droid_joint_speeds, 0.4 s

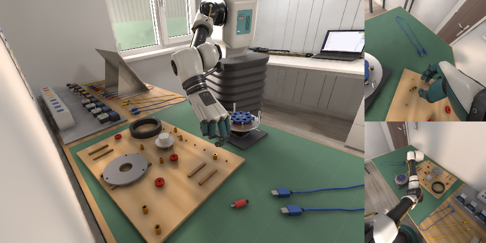R joints 40 33 74 40 -80 -18, 592 -450 85, -1 0 -100, 98 18 0, 24, tips 15 28 124, 24 66 125, 6 66 125, -9 40 66, -21 39 60. Torso joints 353. Base. Camera 983 -661 387, -84 26 -48, 34 94 -9

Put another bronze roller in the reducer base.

[-0.04, -0.01, -0.06, 0.00, 0.08, -0.04, 0.75, 0.000, 0.000, 0.000, 0.000, 0.000, 0.000, 0.000, 0.000, 0.000, 0.000, 0.000, 0.000, 0.000, 0.000, 0.000, 0.000, 0.000, 0.000, 0.000]
